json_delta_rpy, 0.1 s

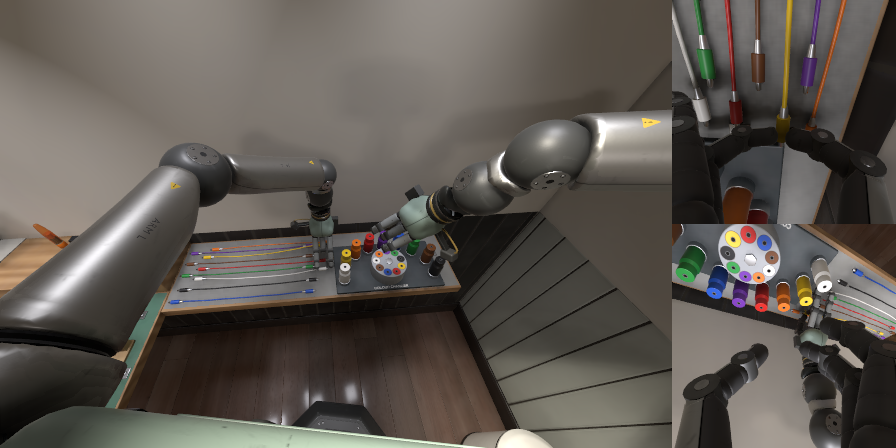R 509 -102 1116, 40 34 -85, -65 76 0, 29, tips 0 -24 145, 23 41 147, 0 23 147, -23 41 147. L 637 94 879, 0 0 -100, 99 17 0, 6, tips 0 11 129, 23 -89 140, 0 -13 130, -23 -86 141. Base. Camera 137 5 1516, 69 6 -72, 8 -100 0

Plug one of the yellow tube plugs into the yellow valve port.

{"right": {"position": {"x": 0.8, "y": 3.3, "z": 0.5}}, "left": {"position": {"x": -0.9, "y": 1.1, "z": 19.3}, "rotation": {"roll": -2.7, "pitch": -0.7, "yaw": 0.0}, "grip": 0.00, "thumb": {"thumb_x": 0.0, "thumb_y": 2.0, "thumb_z": 1.5}, "index": {"index_x": 0.0, "index_y": 1.7, "index_z": 0.9}, "middle": {"middle_x": 0.0, "middle_y": -3.0, "middle_z": 2.5}, "ring": {"ring_x": 0.0, "ring_y": 1.5, "ring_z": 0.8}}}
